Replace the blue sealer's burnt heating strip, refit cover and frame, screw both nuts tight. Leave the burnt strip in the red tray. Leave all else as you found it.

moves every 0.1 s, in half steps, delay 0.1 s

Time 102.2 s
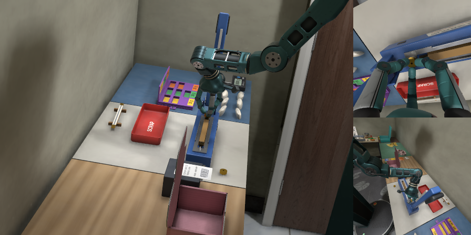C525 R556710717500600507427505432014t500484653i513508651m487508652e601640672

R497514499501406491500
R498514501501404491500
R498512501500410494500i501500502
R498502501501444497500i501500502
R498490501i501500502
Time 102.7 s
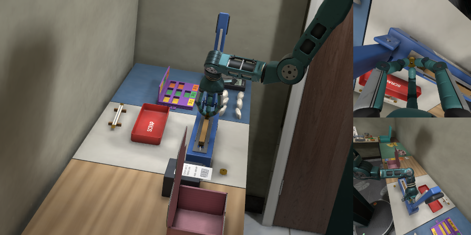C525 R556709717501600506500506400014t500484652i513508652m487508652e614646667

R498490501
hold
R499502496i499500499
hold
hold
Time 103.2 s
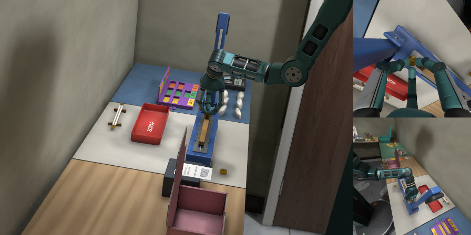C525 R556708717501600507503507400014t500484652i514508653m487508652e615646666

hold
R497504497506526500500t500494500i505503499m495503500
R497502497511552502500t500491500i508505500m492504500
R496502495515562506500
R496504495513558506500
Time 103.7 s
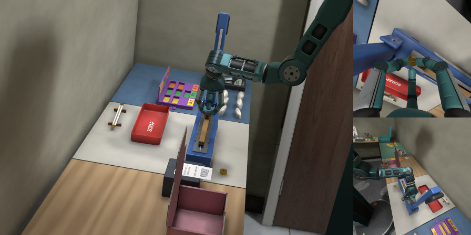C525 R556707718501599513478513403026t500478652i518510652m482511652e610644667

R496508495508536504500
R497514497
R497516499
R497518499
R497518497
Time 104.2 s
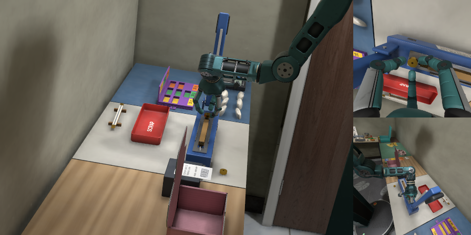C525 R556710717502598518458517411032t500475652i521512653m479512652e606643667

R499518496
R497512497
hold
hold
hold
hold
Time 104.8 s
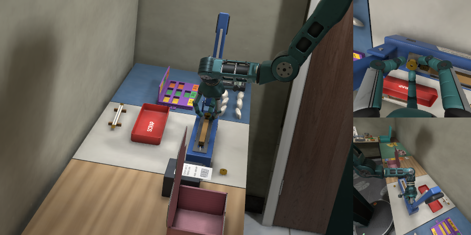C525 R556712717502598517458517411032t500475652i521512652m479512652e606643667

Rt500505500i495497500m505497500
Rt500510500i491495500m509495500
Rt500501500i498499499m502499499
Rt500504498i494496497m506497497
Rt500506496i490494494m509495494
Rt500507497i491495496m509495496
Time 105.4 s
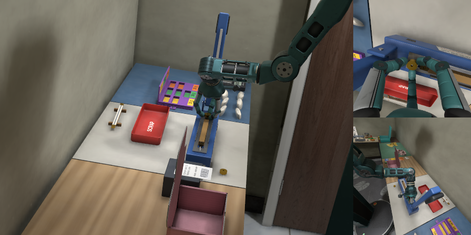C525 R556712717502598517458517411022t500480652i517510652m483510652e606643667

R497504499499482496500
R497504497499450490500
R497502497500426487500
R497500499499418485500
R497498499499436490500
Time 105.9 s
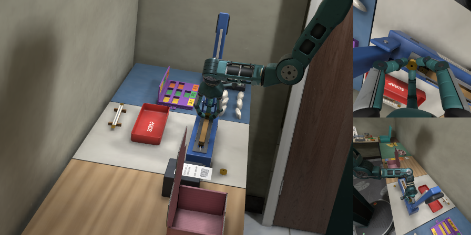C525 R556712717503599517498517401021t500481651i516509652m484509651e614646665

R499496498501470496500
R499492496
R497486497t500504498i493496497m506496497
R499484496t500504499i494496498m505497498
R504486494i494496497
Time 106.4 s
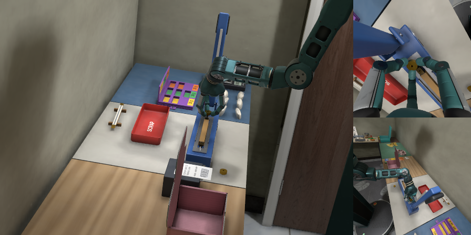C525 R556709717502598518519517403021t500481651i516509652m484509652e618647664

R523490488498496501500i494496497
R552494480496490501500i494496497
R573514477494484500500
R580546479491478499500
R569576487487480500500i494496497m506496497
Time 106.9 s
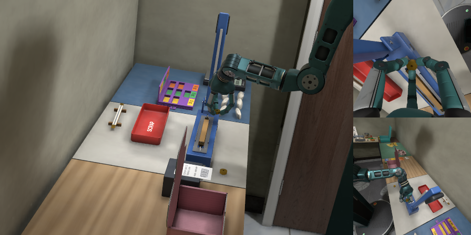C525 R569708714500599514528514405021t500481652i516509652m484509652e634649659

R547594495487486498500t500505498i494496497m506496497
R523594499490492497500i493495497m507495497
R504578499493496498500t500506497i492495496m507495496
R497552499i492494496m508495496
R499530496499502498500m507495496
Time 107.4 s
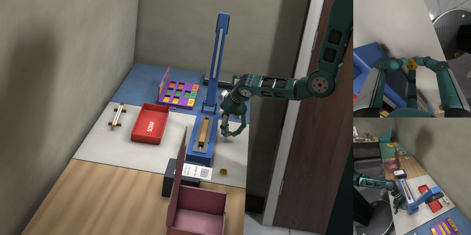C525 R578730713500600505538505408021t500481652i516509652m484509652e635649659

R498514494i492494496m507495497
hold
hold
hold
hold
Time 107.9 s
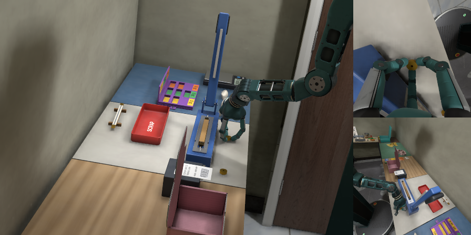C525 R579732714500600505537505407021t500481651i516509652m484509652e634649659

R497506492
hold
hold
hold
R498504494t500503499i496497498m504497498
R498502494t500499500i499500500m501500500
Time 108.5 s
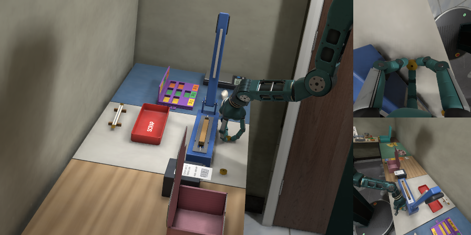C525 R579732713500600505537505407021t500481651i516509652m484509652e635649659

Ri501500500m499500500
R496498495t500498500i501501500m499501500
R496490495t500498500i502501500m498501500
R497482492t500497500i502501500m498501500
R499478485498498501500t500492500i508505500m492505500
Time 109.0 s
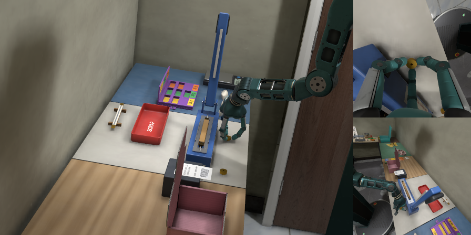C525 R579729713500600505537505407027t500478652i518511653m482511652e636649658

R500474475t500486501i513507500m487507500
R498458458496498501500t500482501i516509500m484509500
R491440444497498503500t500481500i517510500m483510500
R472434438496498501500t500487500i513507500m487507500
R453438436496498499500
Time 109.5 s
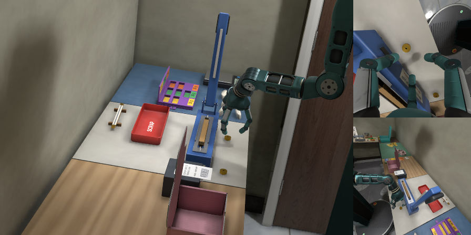C525 R577715703497600504538504408073t500454652i538522653m462522652e643649655

R432448439495498498500
R419460443
R410474448497500497500
R410486453497502497500
R425500460497504497500
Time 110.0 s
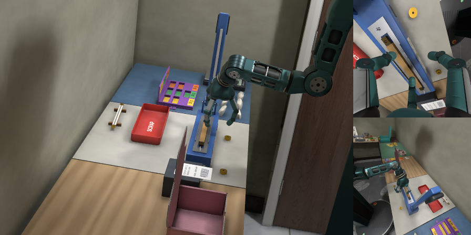C525 R556704688499600501539502408079t500452653i542524653m459524652e626649659

R448512471
R471516484497502499500
R489516493
R497512497
hold
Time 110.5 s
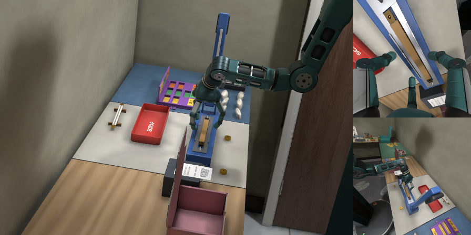C525 R549707685500600500537500407079t500452653i542524653m459524652e618647659

hold
hold
hold
R497512497
R497520497
R496528499
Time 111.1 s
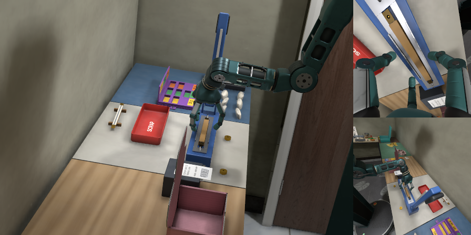C525 R549708685500600500537500407079t500452653i542524653m459524652e618647659

R496534499
R497530497
R497520497
hold
R499506498
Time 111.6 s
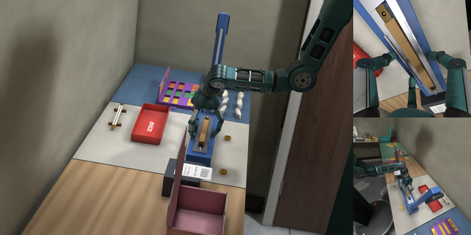C525 R549714685500600500537500407079t500452653i542524653m459524652e617647659

hold
hold
Rt500503500i497499500m502499500
Rt500509500i493496500m507496500
Rt500505500i496498500m504498500
Rt500504499i494497499m506497499
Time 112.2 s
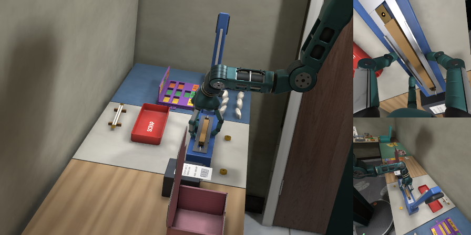C525 R549714685500600500537500407068t500458653i537521653m463522652e618647659

Rt500502500i498499500m501499500
Rt500505500i496497500m504498500
Rt500499500i500500501
Ri500500499m504498500
Rt500501500i499499499m501499500
Rt500506499i494496498m504498499
Rt500509499i489494498m509495498
Rt500510498i487492497m512493497
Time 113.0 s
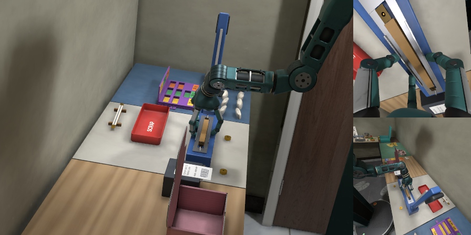C525 R549714685500600500537500407062t500462652i536521652m467519652e618647659

Ri487492497
R497498497t500508498
R497490497
R497480497
R499474496
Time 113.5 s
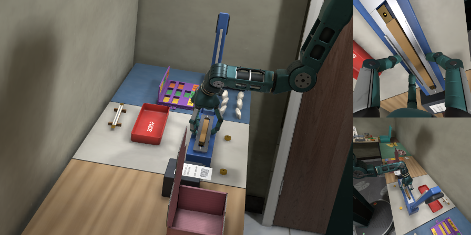C525 R549711685500600500537500407058t500465652i537521653m470517652e618647659

R501476497
R508484497500502500500
R530486494499506503500
R556488489499506504500
R581508483499506504500
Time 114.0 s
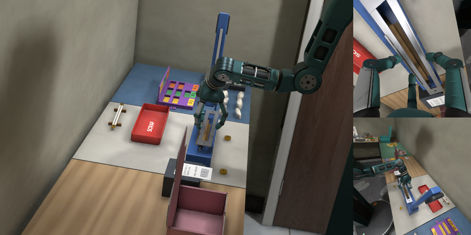C525 R556706684498600500534501406057t500466652i537521653m470517652e626649658

R595530480499502504500
R593554481
R583570482499494498500
R569578485500494494500
R558580484499496492500
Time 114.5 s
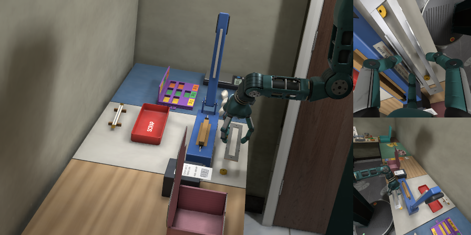C525 R580720681497600500536501407057t500466652i537521653m470517652e649648657

R538568487500496494500
R522552490501498496500
R508532493
R501518496
hold
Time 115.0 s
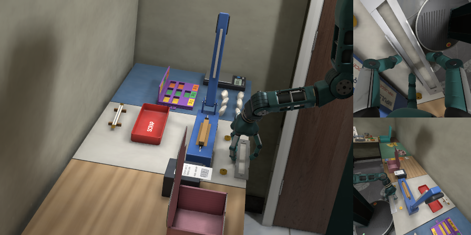C525 R586732680499600500537500407057t500466652i537521653m470517652e650648658

R498504494
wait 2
Rt500502500i492496499m504498499
R498502494t500499500i500500501m501500500
Ri501500500m499500500
R498500494t500498500i501501500m498501500
R500490494t500498500i501501499m498501500
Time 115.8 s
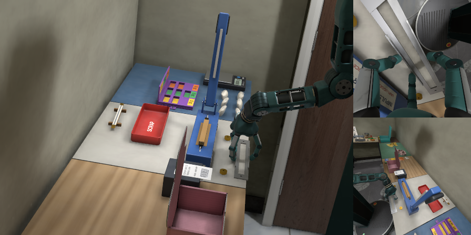C525 R586732680500600500537500407060t500465652i539523653m470517652e650648658

R500484494t500497500i502501500m497502500
R500490494t500491500i505503499m492505500
Ri503502500
Ri500500499
Rt500497501i497498500
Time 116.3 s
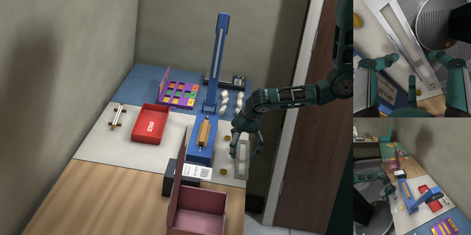C525 R586729679499600500537500407075t500456652i543525653m462522652e652648658

R494502496t500502501i498499500m502499501
R486492496t500508501i494496500m508496501
R476478498t500512500i490494500m510494501
R456458502500498500500t500513500i490494500m510494500
R438440504501498502500t500506500i489494500
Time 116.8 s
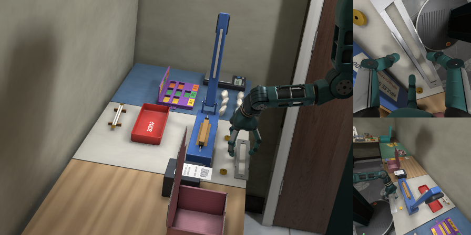C525 R582724680499600500538500407058t500464653i535520653m468518653e649648657

R426432506t500506500i491495500m505497500
R418434509i495497500m504498500
R411444512t500502499i499499499m502499499
R406456511499500498500t500505498i495497498m507496498
R420478506499502496500t500501500i499499500m501499500
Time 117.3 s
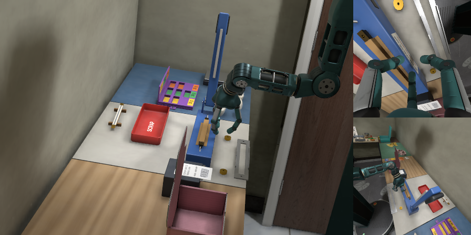C525 R561707683498600500538501408041t500472652i525515652m475514652e629649658

R440498504
R466512501
R487516498
hold
hold
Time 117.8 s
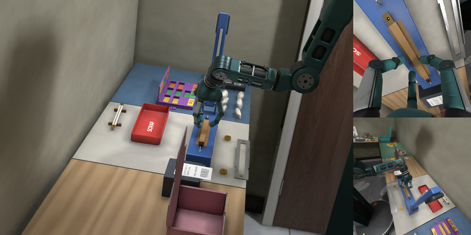C525 R550706685500600500537500407038t500472652i524514652m477514652e620647659

hold
hold
hold
R497512497
R497520499
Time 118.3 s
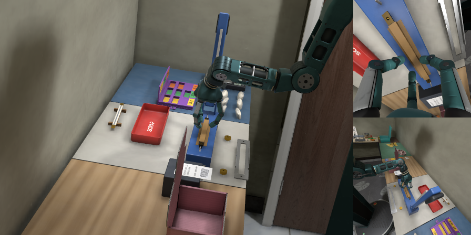C525 R550706685499600500537500407038t500472652i524514652m476514652e620647659

R497528499
R495534498
R495530498
R497520497
hold
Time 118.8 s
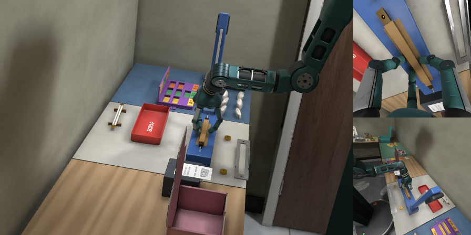C525 R550713685500600500537500407038t500472652i524514652m476514652e619647659

hold
hold
R497506499t500506500i495497500m505497500
Rt500511500i491495500m510494500
R497504497t500506500i495497500m505497500
Rt500504499i494497498m506497498
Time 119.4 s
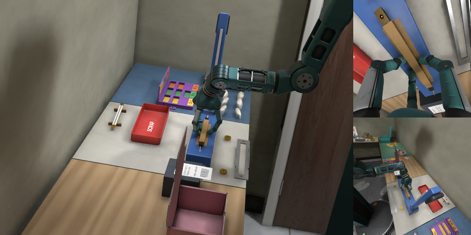C525 R550713685500600500537500407026t500480653i520511653m482510653e619647659

Rt500504497i492496496m506497496
hold
R497500499t500505498i492495497m507496497
R497494499
R497488497
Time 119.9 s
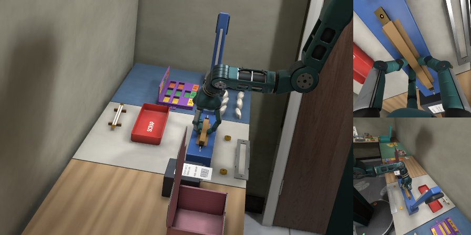C525 R550713685499600500537500407022t500482651i519511653m485509651e619647659

R499482496m505497498
R501480496
R503482497
R521486495502500499500
R548488492503500503500
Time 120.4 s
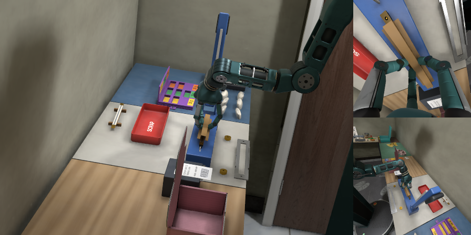C525 R551707685499600500537500407021t500483651i519511653m486508651e622648659

R572508488501498504500
R586542485501498504500
R575574485
R550594487499500496500
R522596490496502495500
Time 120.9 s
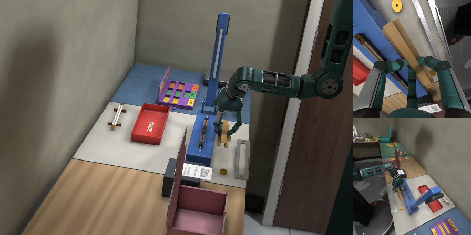C525 R571716682496600502538503408021t500483651i519511653m486508651e641649658

R502582493496502495500
R494556494
R496532495
R499514496
hold
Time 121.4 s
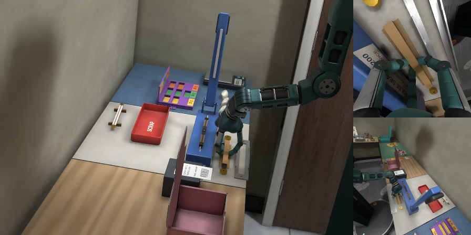C525 R572731681499600500537500407021t500483651i519511653m485508651e637649658

R499506496
hold
hold
R499504496t500502500i493496497m503498499
R499502496t500497500i497498498m499501500
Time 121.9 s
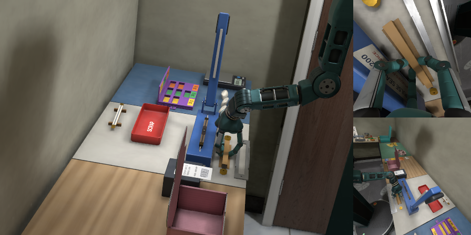C525 R572731681499600500537500407021t500483651i519511653m485508651e637649658

Rt500492501i502501499m493504501
R497500497t500491501i504502500m492505501
R497490497t500492501m492505501
R498482494t500497500
R500474494m499501500
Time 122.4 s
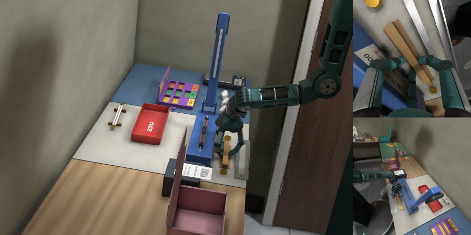C525 R572729682499600500537500407036t500473653i523513653m477513652e638649658

R499462496
R489438498502498499500
R469418502
R439420506
R413436511499500496500
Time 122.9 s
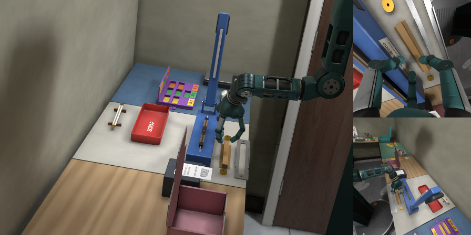C525 R568712682498600501538502408037t500473652i523513653m477514652e636649658

R410464510499502496500
R426490506
R456506502
R483514500
hold
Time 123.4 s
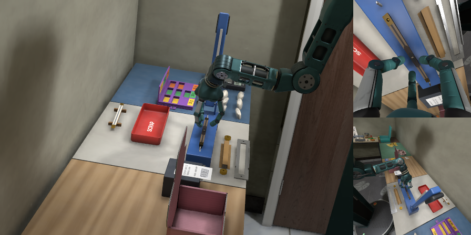C525 R550705685500600500538500407037t500473652i523513653m477514652e620647659

hold
hold
hold
hold
hold
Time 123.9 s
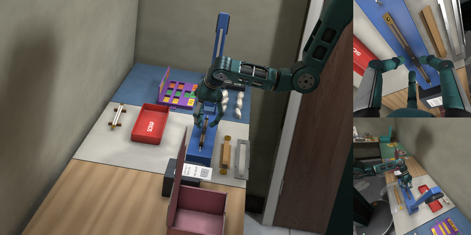C525 R550706685500600500538501407037t500473652i523513653m477514652e620648659

hold
R499512496500502500500
R497520497
R496530499
R496536499
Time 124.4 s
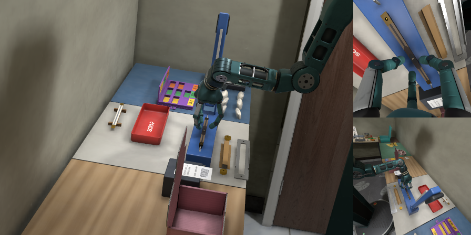C525 R550708685500600501537501407037t500473652i523513653m477514652e620647659

R497530499
R497520497
hold
hold
hold
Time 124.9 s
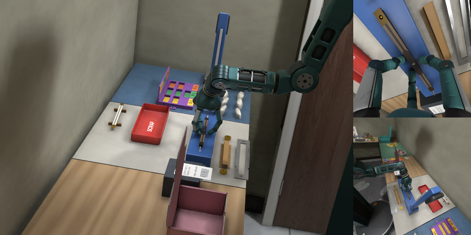C525 R550713685500600501537501407037t500473652i523513653m477514652e619647659

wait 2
Rt500505500i495497500m505497500
Rt500511500i490494500m510495500
Rt500511500i489494500m510494500
Rt500501500i497498499m503499499
Rt500503498i493496496m506497497
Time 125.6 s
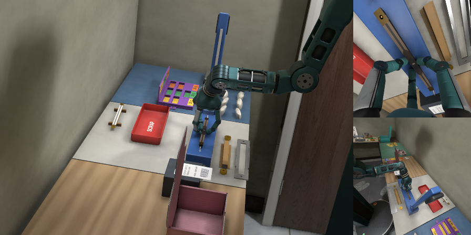C525 R550713685500600501537501407020t500482653i516509654m484509653e619647659

Rt500504497i492496495m506497496
Rt500505498m506496497
R497500499
R497496499
R499492496
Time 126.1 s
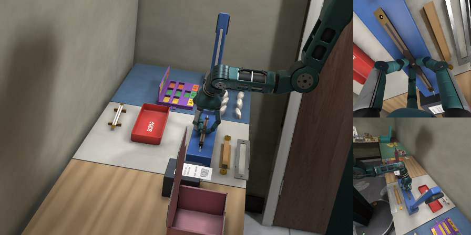C525 R550713685500600501537501407018t500483651i516509652m486508651e619647659

R499490496
R501488496
R512482492499504498500
R532470483499508498500
R555462475500512500500
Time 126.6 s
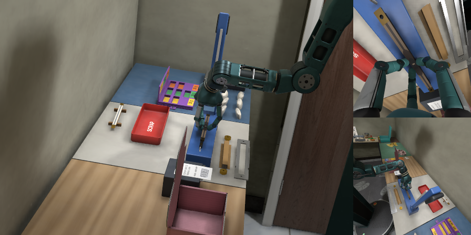C525 R553708684500600500535500406017t500483651i516509652m486508651e623648658

R573460466500514500500
R583460463499516498500
R583464463499516498500
R567472468499514498500
R543482477499510496500
